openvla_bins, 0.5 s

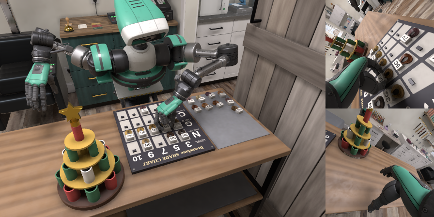R -436 -36 855, 0 81 59, -4 59 -81, 96, tips 15 -12 123, 21 106 124, 4 106 125, -13 107 122, -28 104 102. L 14 72 925, 5 89 45, 95 -18 25, 23, tips 15 -27 124, 23 -66 125, 6 -65 125, -10 -43 56, -22 -42 51. Base. Camera 1503, 0 -80 -60

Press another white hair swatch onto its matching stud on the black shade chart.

128 128 128 128 128 128 255 128 128 128 128 128 128 128 128 128 128 128 128 128 128 128 128 126 126 128 128 127 82 127 142 131 129 119 130 128 118 130 128 128 128 128 128 128 128 128 128
